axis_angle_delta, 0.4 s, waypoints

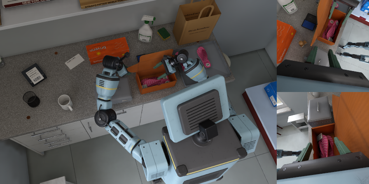R 556 25 172, -1 72 -69, 100 2 1, 74. L 568 231 277, 12 -47 -87, -98 -20 -3, 36. Base. Camera -140 418 1638, 37 -14 -92, -27 -96 4

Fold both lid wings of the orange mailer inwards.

right position: 0.1 -14.2 3.6; rotation: -1.00 0.00 0.02 12.3
left position: 2.8 -3.0 -0.6; rotation: 0.81 0.15 -0.57 12.6
base: 0.0 0.0 0.0
